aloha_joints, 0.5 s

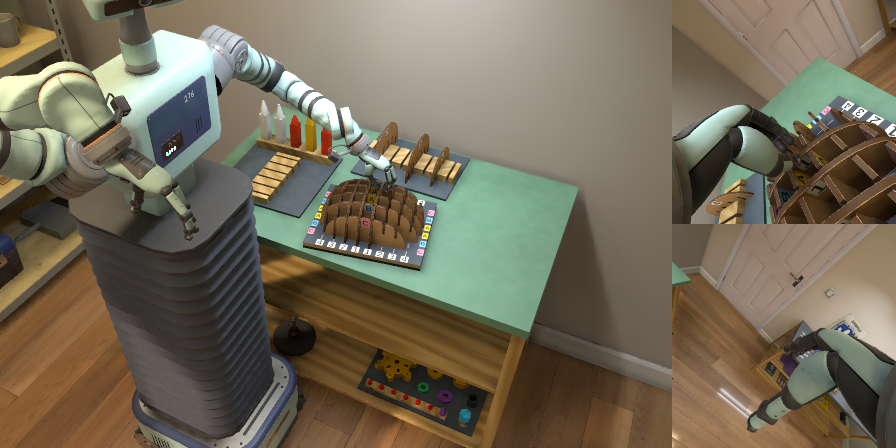R joints 40 135 -12 118 145 -75 47, 335 -353 601, 0 0 -100, 100 0 0, 81, tips 13 -10 103, 18 89 104, 3 90 105. L joints -13 53 -8 120 38 -61 59, 370 380 150, 12 -2 -99, -98 -15 -12, 12, tips 14 -30 104, 18 -55 106, 4 -55 106. Torso joints 358. Base. Camera 858 -839 1190, -34 66 -67, 89 45 0
[-0.224, 0.932, -0.138, 2.093, 0.671, -1.073, 1.036, 0.15, 0.014, -0.030, 0.104, 0.018, -0.055, 0.106, 0.004, -0.055, 0.106, 0.693, 2.353, -0.202, 2.061, 2.537, -1.311, 0.827, 1.00, 0.013, -0.010, 0.103, 0.018, 0.089, 0.104, 0.003, 0.090, 0.105, 0.358, 0.000, 0.000, 0.000]

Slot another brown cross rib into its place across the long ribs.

[-0.215, 1.164, -0.081, 1.880, 0.944, -0.810, 0.784, 0.17, 0.013, -0.026, 0.104, 0.018, -0.053, 0.106, 0.004, -0.054, 0.106, 0.694, 2.353, -0.203, 2.061, 2.536, -1.310, 0.827, 1.00, 0.013, -0.010, 0.103, 0.018, 0.089, 0.104, 0.003, 0.090, 0.105, 0.358, 0.000, 0.000, 0.000]
